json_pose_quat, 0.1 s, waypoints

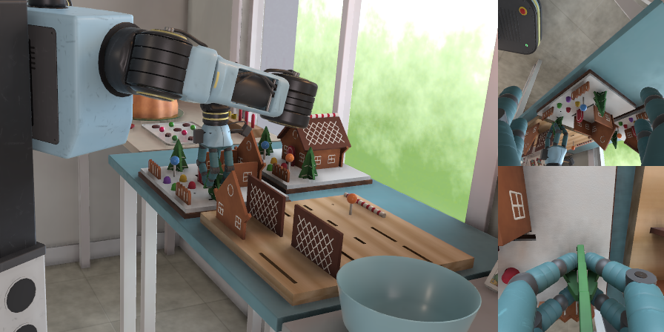R 461 -81 889, -2 -6 -100, -50 -87 6, 2, tips 19 -9 131, 19 9 131, -19 9 131, -19 -9 130. L 468 328 1044, 10 -43 -90, 98 22 1, 112, tips 19 66 131, 19 -66 131, -19 -66 131, -19 66 131. Base. Camera -704 -878 1352, 82 50 -29, 53 -84 6
{"right": {"position": [0.461, -0.081, 0.889], "rotation": [0.030, 0.966, -0.257, -0.002], "gripper": 0.002, "thumb": [0.019, -0.009, 0.131], "index": [0.019, 0.009, 0.131], "middle": [-0.019, 0.009, 0.131], "ring": [-0.019, -0.009, 0.130]}, "left": {"position": [0.468, 0.328, 1.044], "rotation": [0.179, 0.609, 0.760, -0.140], "gripper": 0.112, "thumb": [0.019, 0.066, 0.131], "index": [0.019, -0.066, 0.131], "middle": [-0.019, -0.066, 0.131], "ring": [-0.019, 0.066, 0.131]}, "base": [0.000, 0.000, 0.000]}

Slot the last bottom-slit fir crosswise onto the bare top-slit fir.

{"right": {"position": [0.461, -0.082, 0.878], "rotation": [0.029, 0.966, -0.256, -0.003], "gripper": 0.000, "thumb": [0.019, 0.000, 0.128], "index": [0.019, -0.005, 0.125], "middle": [-0.019, -0.003, 0.125], "ring": [-0.019, 0.002, 0.125]}, "left": {"position": [0.468, 0.327, 1.044]}, "base": [0.000, 0.001, 0.000]}
